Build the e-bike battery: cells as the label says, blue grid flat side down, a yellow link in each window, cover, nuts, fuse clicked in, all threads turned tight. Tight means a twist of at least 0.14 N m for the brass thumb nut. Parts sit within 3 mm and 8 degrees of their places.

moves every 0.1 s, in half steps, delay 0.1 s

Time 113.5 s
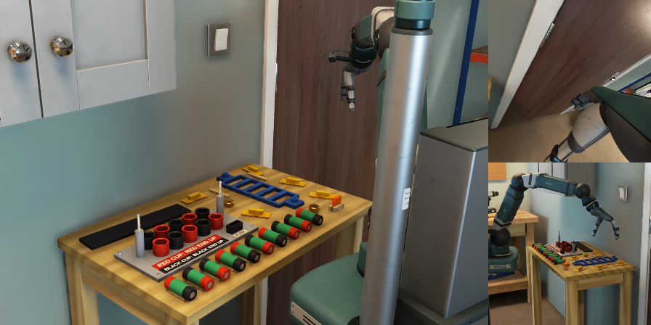C520 R576596644501600500504500600096t515488623i521606624m504606625e574535527

hold
Rm500498500
Ri498500500m500481499
Ri496500500m500456485
Ri495500500m501445462
Rm502459456
Ri498500500
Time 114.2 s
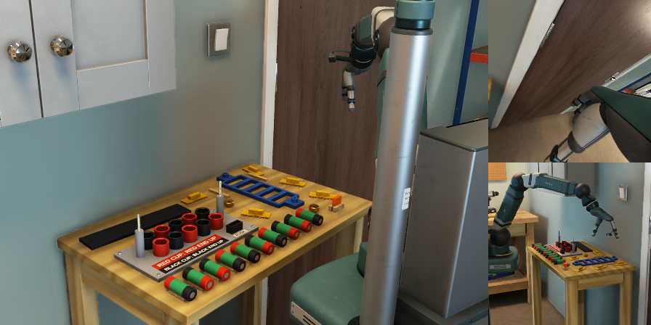C520 R576596644501600500504500600073t515488623i516605624m505548591e574535527

Rm501496487
Rm501498493
Rm500500495
R500496500
R500488500e500488500
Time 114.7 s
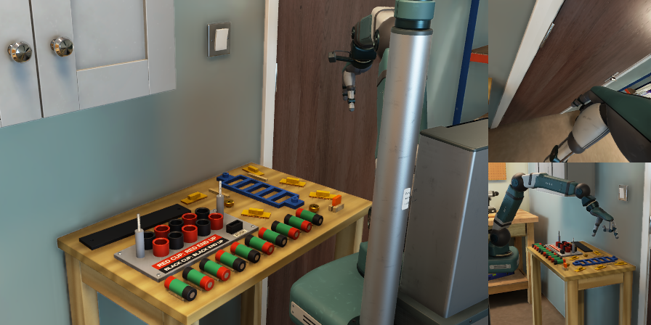C520 R576595644501600500504500600072t515488623i516605624m506544575e574535527

R500476500e500474500
R500464500e500462500
R500454500e500458500
R500444500e500456500
R500448500e500456500
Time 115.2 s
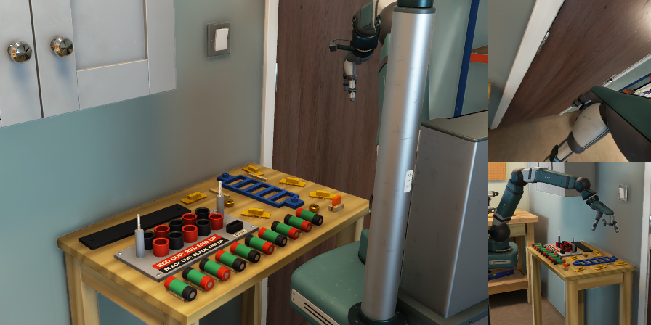C520 R576585644501600500504500600072t515488623i516605624m506544574e574526527

R500454500e500456500
R500458500e500456500
R500456500e500456500
R500456500e500456500
R500456500e500456500
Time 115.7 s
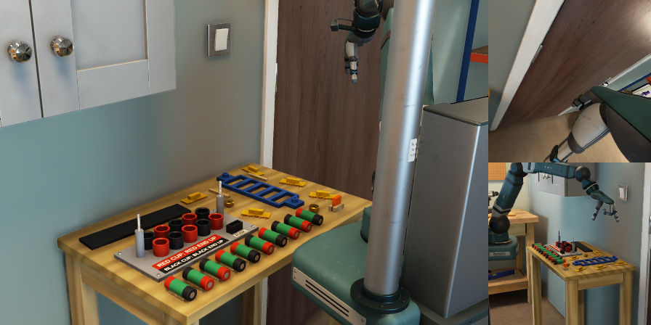C520 R576573644501600500504500600072t515488623i516605624m506544574e574515527

R500456500e500456500
R500460500e500456500
R500458500e500456500
R500458500e500456500
R500456500e500456500
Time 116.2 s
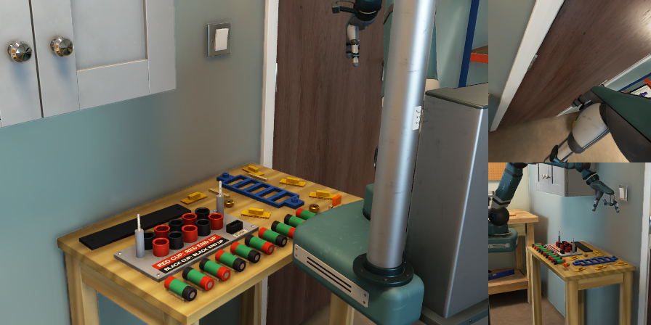C520 R576562644501600500504500600072t515488623i516605624m506544574e574503527

R500456500e500456500
R500454500e500456500
R500458500e500456500
R500468500e500456500
R500482500e501468502
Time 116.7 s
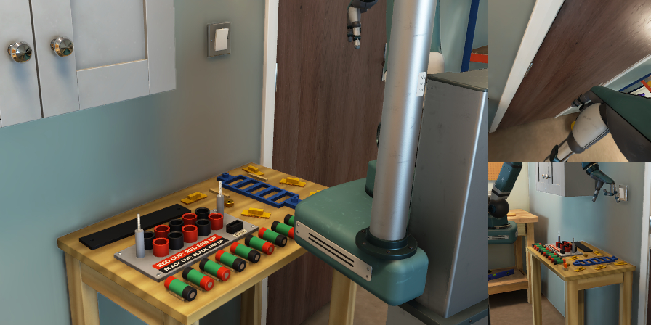C520 R576552644501600500504500600072t515488623i516605624m506544574e574492527

hold
hold
hold
hold
hold
R505518503501496496500t500508501i499493501
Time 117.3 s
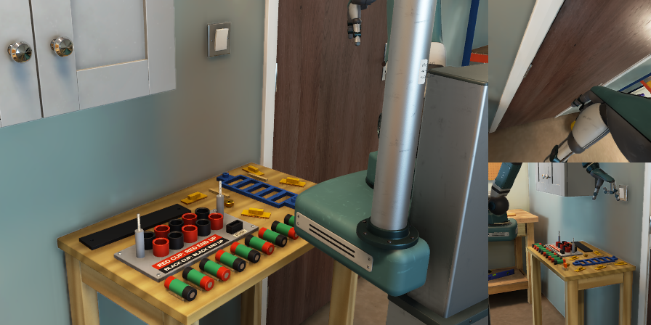C520 R576551644501600500504500600072t515488623i516605624m506544574e574490527

R510540505504490491500t500512501i499489501
R517568508506484486500t500515501i500487501
R521588507509478479500t500512500i500487500
R527612501509472473500t500505501i500495501
R531628491510468468500t500519500i501481500m500500498
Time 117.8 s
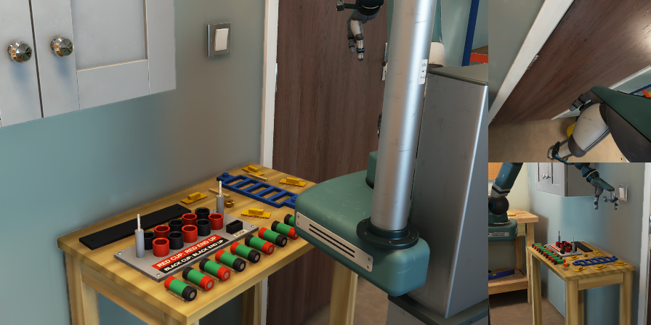C520 R580566645512599505491496599047t515504624i515588625m506544574e575492530

R534636480510466464500t500507500i500493500m500500499
R534634467512466461500t501521497i502480497m500500498
R535626457512466461500t500494500i500507500m500500501
R531612449510468462500
R525588449509474466500
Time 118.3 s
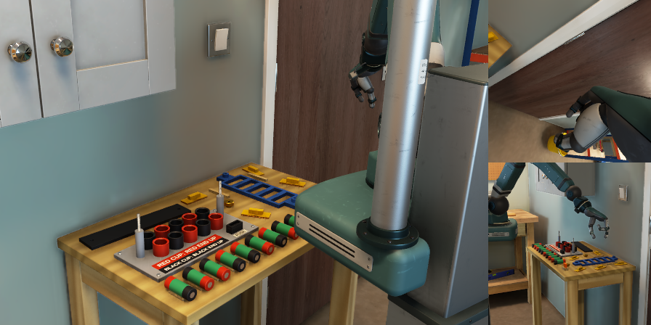C520 R590600639540589522460496591028t516517624i516577625m506544573e577496536

R518566455507480473500
R513542467505486480500
R509526479502492487500
R505512488500496494500
hold
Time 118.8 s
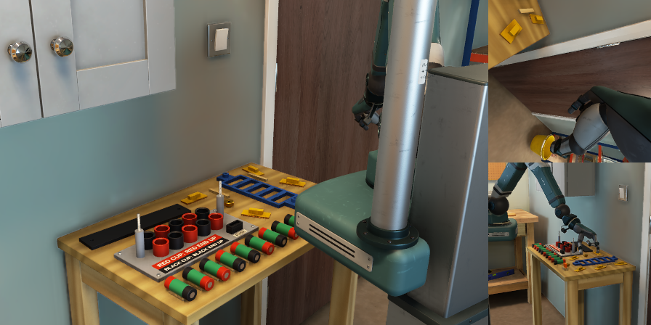C520 R594613630552579532447500585040t515509625i516585626m506544574e578498538

hold
hold
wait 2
B500500503
B499500508
B499500515
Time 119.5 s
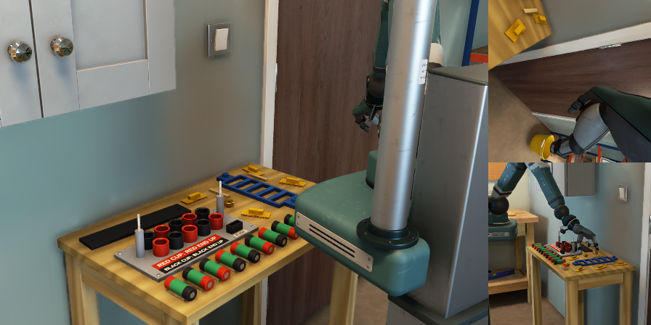C520 R593613630552579532446501584041t515509625i516585626m506544574e578497538

R500500500 B499500522
R498500501 B499500528
B498500534
B497500540
B497500546
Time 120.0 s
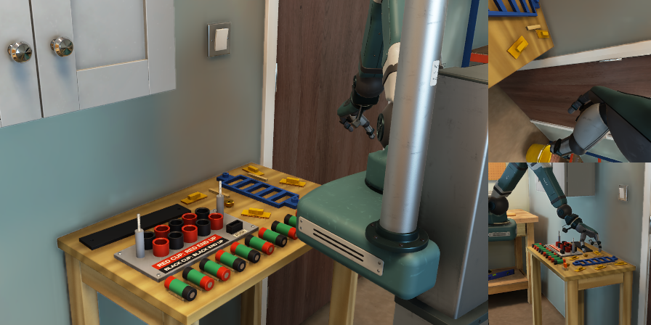C520 R579613630549579537439501579041t515509625i516585626m506544574e571498537

B497500551
R498500501 B497500556
B496500561
B495500565
B495500569
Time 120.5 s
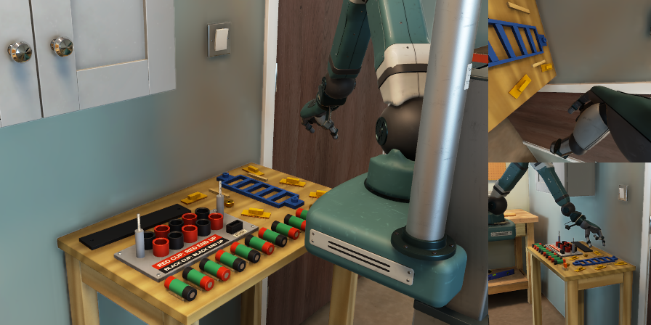C520 R550613625540579546424501565041t515509625i516585626m506544574e560498532

R499500498 B496500574
B496500578
B495500581
B494500583
B494500585
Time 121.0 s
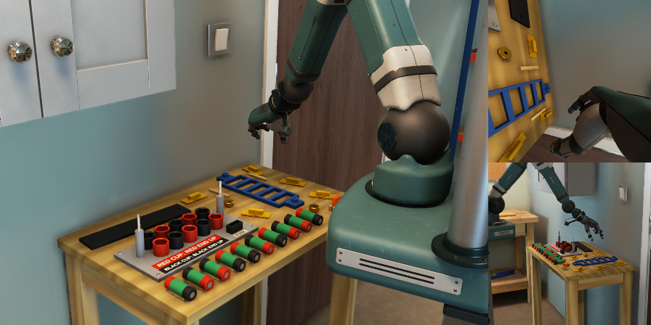C520 R512613609526579555409501542041t515509625i516585626m506544574e547498523

B494500587
B495500589
B495500591
R498500499 B494499591
B494500591
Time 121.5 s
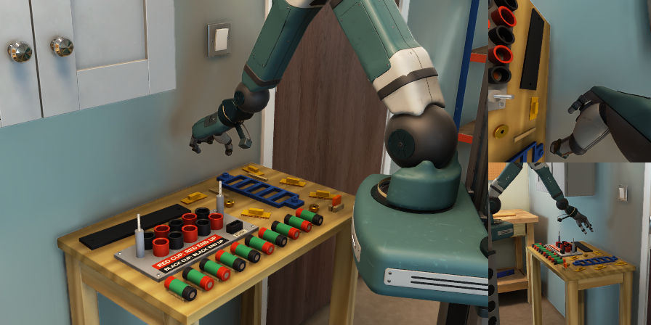C520 R475613580508579561401501512041t515509625i516585626m506544574e535498508

B494500590
B494500590
B494500589
B494500587
B495500585
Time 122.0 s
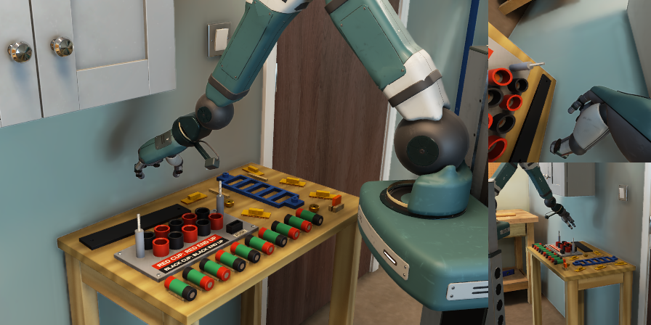C520 R450613539488579560402501480041t515509625i516585626m506544574e529498490

R500500500 B495500582
B495500580
B495500576
B495500572
B495500567
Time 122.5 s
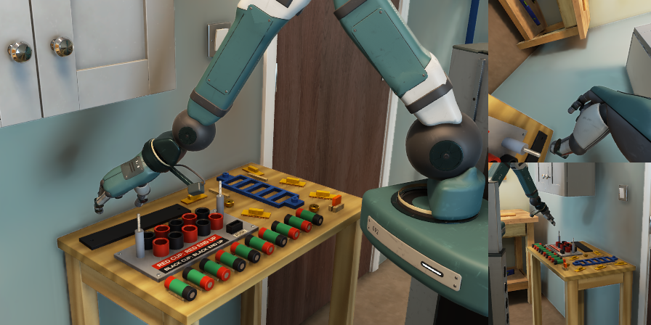C520 R439613498472579554412501453041t515509625i516585626m506544574e529498474

R500500500 B496500562
B496500558
B497500553
R500500500 B497500547
B497500541
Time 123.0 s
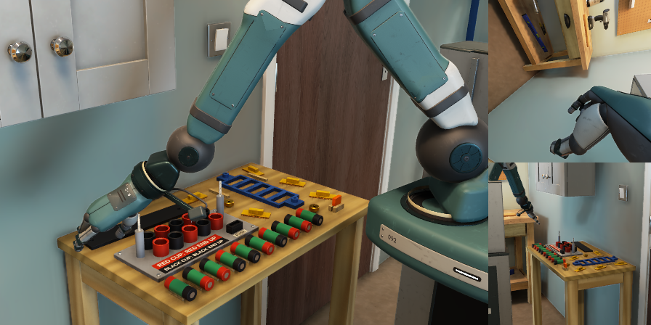C520 R438613466461579547423501436041t515509625i516585626m506544574e531497462

R498500501 B497500535
B498500530
R500500500 B498500523
B499500517
R501500502 B499500510
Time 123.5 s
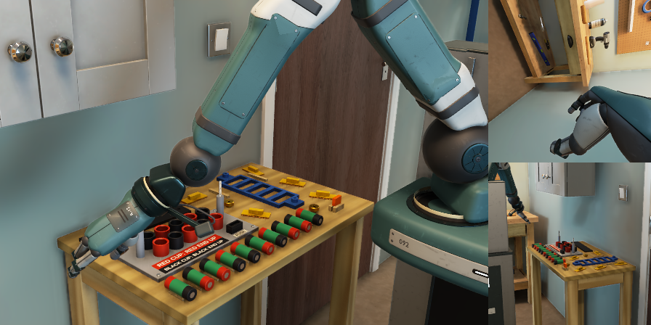C520 R441613450456579543431501428041t515509625i516585626m506544574e533498457

hold
B492500501
B479500500
B463500501
B450500503
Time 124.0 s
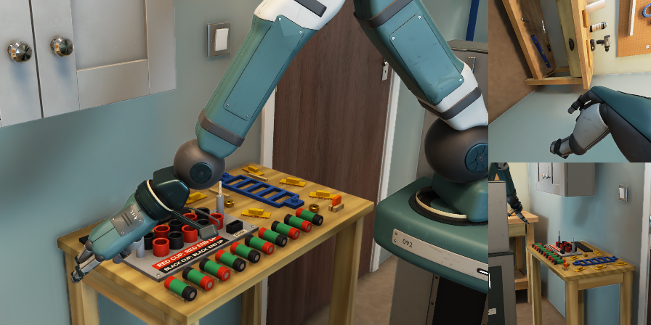C520 R444613453456579543432501427041t515509625i516585626m506544574e539498462

B442500503
B438500503
B439500503
B443500503
B453500502
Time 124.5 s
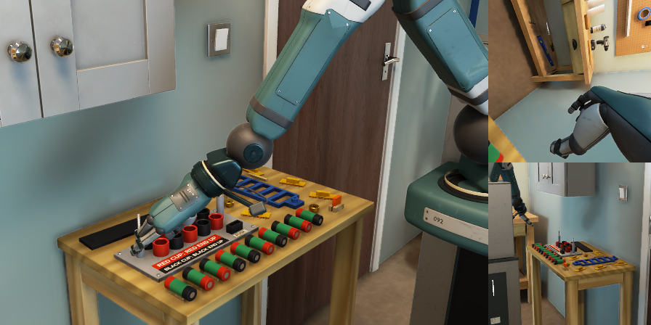C520 R465613474455579542432501427041t515509625i516585626m506544574e559498484

B465500501
B481500501
hold
hold
hold
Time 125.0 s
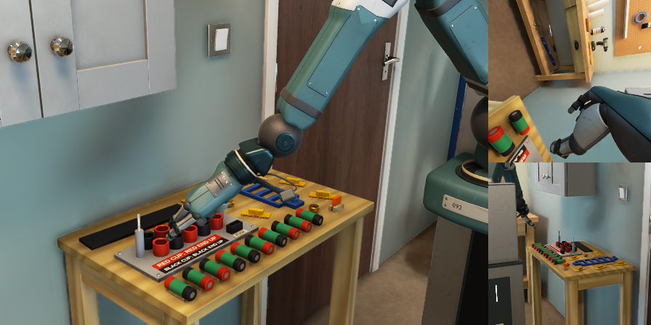C520 R474613482455579542433501426041t515509625i516585626m506544574e566498490

hold
hold
hold
hold
hold
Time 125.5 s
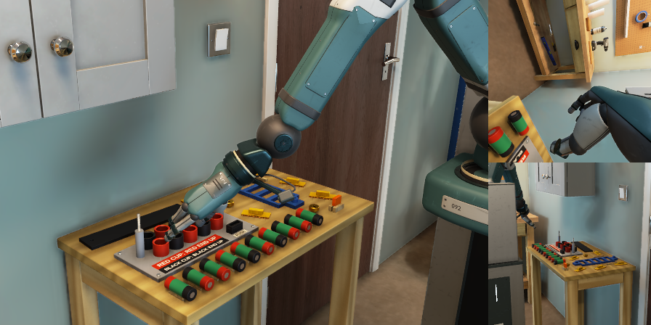C520 R474613482455579542432501426041t515509625i516585626m506544574e566498491

R501514502t500510500i500489500
R501532502
R499552502t500509499i500489499
R501566504502500499500t500508499i500494499
R501576504t500507498i500489498m500500499
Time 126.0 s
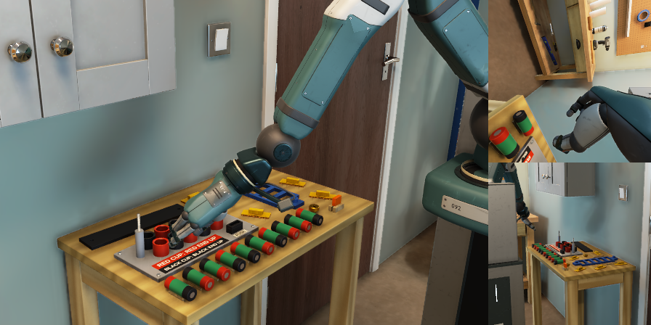C520 R473620483455579542432501427025t515519625i516573625m506544574e560503490

R501580504502500499500t500502500i500498500m501500500
R501572504t500507499i500493499
R501556502t501520495i502482495m500500497
R502538501t500503500i500497500m499500500
R502524499t500493502i499509502
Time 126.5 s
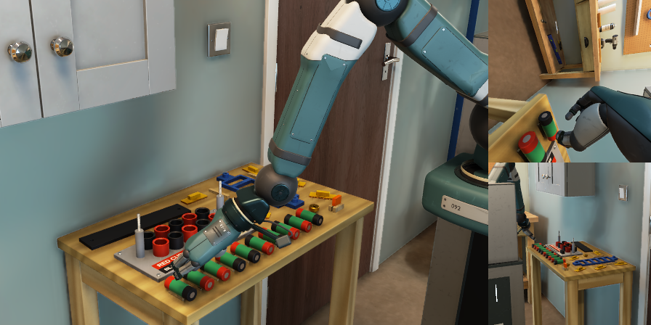C520 R474638484456579543432502426001t516534622i517557622m507544572e550513489

R500510500m500500502
hold
hold
hold
hold
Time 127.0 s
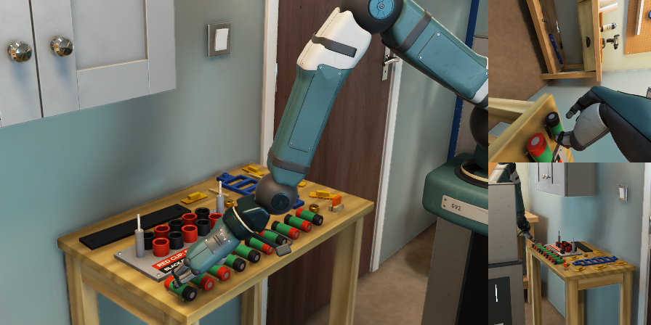C520 R474640484456579543432502426019t515523625i515570625m506544574e549515489

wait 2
R499518498
R499534498498500501500
R499536498
R500526500t500507500i500495500
R502514499
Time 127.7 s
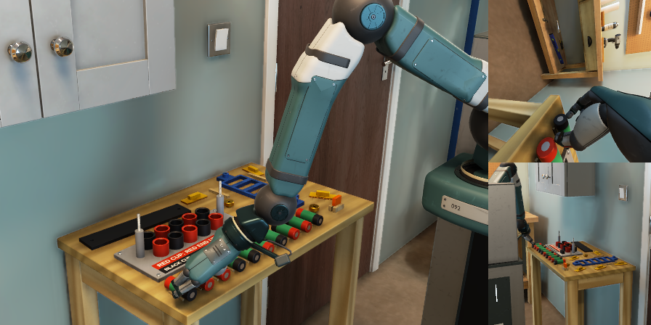C520 R474646484456579543432502427018t515524625i515570626m506544574e545519488

R500504500t500507500i500495500
Rt500501500i500495500
Ri500497500
Rt500507498i500494498
Rt501513497i502490497m500500497
Rt501517495i502486496
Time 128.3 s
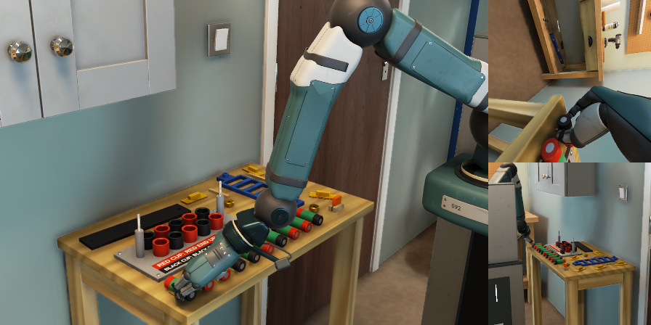C520 R474647484456579543432501427012t515527625i515565626m506544574e545520488

R500498500m500500497
R499480502498502501500i502486496m500500497
R497462505494506500500m500500497
R490452517481520499500i502485495m500500497
R484454530468534499500
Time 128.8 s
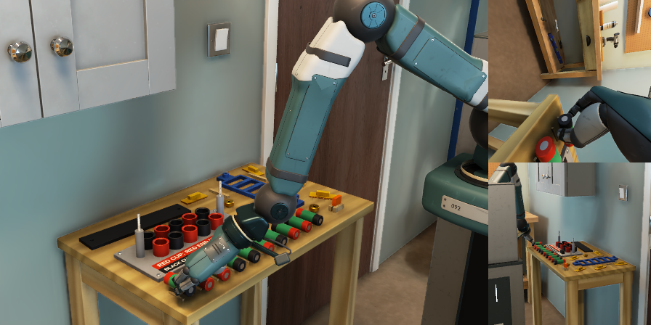C520 R473642484457580542430499429010t515530624i516565626m506544569e548515490

R478456540458544499500m500500497
R475458545452550501500
R476460548451552502500
R476464548451550504500m500500497
R475466551451550504500
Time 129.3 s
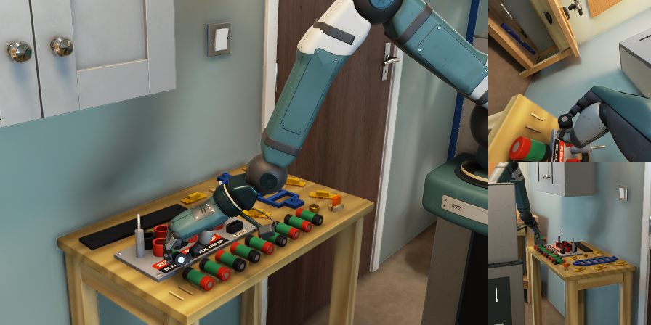C520 R468632494470593522408478468010t515529624i515564625m507544566e552510497

R474472553450550506500
R475480557450550506500
R475486559450548508500
R474490562450548508500
R474496562449548510500
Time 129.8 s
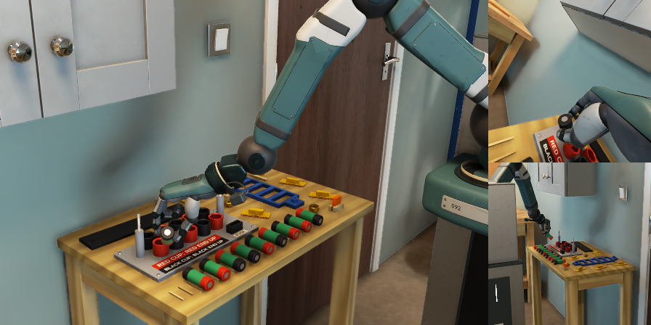C520 R462626506468594492407470522010t515529624i515564625m507544563e552510504

R473498564449548510500
R473498564449548512500
R473498564449546512500
R476500563448546515500
R477504559452542514500
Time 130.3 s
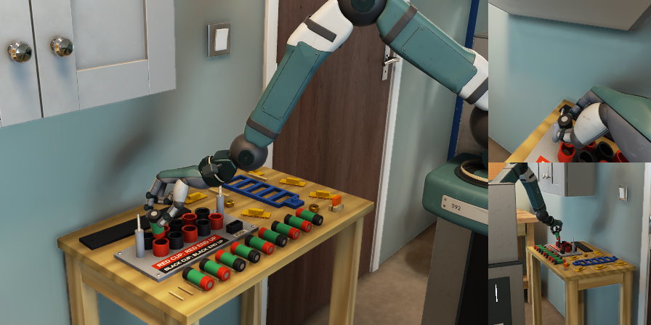C520 R454625521450581468429484569010t515529624i515564625m507544563e549516512

R481506551460536513500
R487512535472524510500
R493514521483514507500
R496510509492506502500
R499502504498502501500
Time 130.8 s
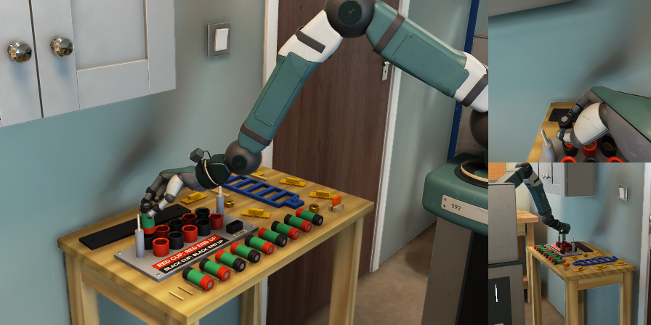C520 R450627530435566461448500586010t515529624i515564625m507544563e546521515

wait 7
R499500498
hold
hold
hold
R501506498499500504500
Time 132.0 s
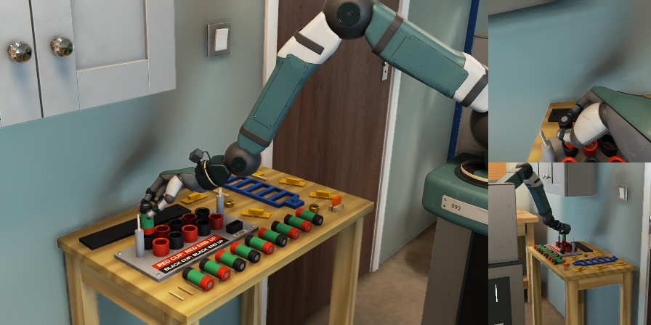C520 R449627530435566461449500586010t515529624i515564625m507544563e546521515

R501510496500502506500
R501518498499500504500
R500520500
R500524500
R500526500
